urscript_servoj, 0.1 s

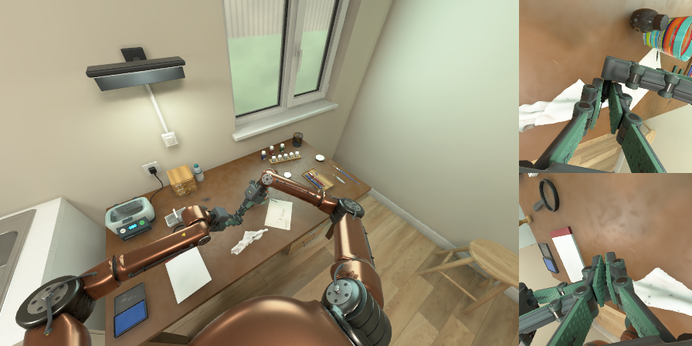R joints 43 62 -30 101 109 -72 34, 601 -207 851, 0 72 -69, 1 -69 -72, 4. L joints 84 32 -81 103 77 -41 -89, 570 -191 856, 6 -64 -76, -1 -77 64, 12. Torso joints 322. Camera 135 -44 1626, 61 -38 -70, -53 -85 0
servoj([0.7527, 1.0750, -0.5305, 1.7599, 1.8966, -1.2632, 0.5873]) # right
rq_move(248) # right
servoj([1.4715, 0.5670, -1.4071, 1.8056, 1.3506, -0.7241, -1.5595]) # left
rq_move(233) # left
set_torso([0.322])

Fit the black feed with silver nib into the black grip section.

servoj([0.7705, 1.0616, -0.5355, 1.7350, 1.8945, -1.2715, 0.5836]) # right
rq_move(255) # right
servoj([1.4715, 0.5663, -1.4065, 1.8072, 1.3560, -0.7234, -1.5626]) # left
rq_move(255) # left
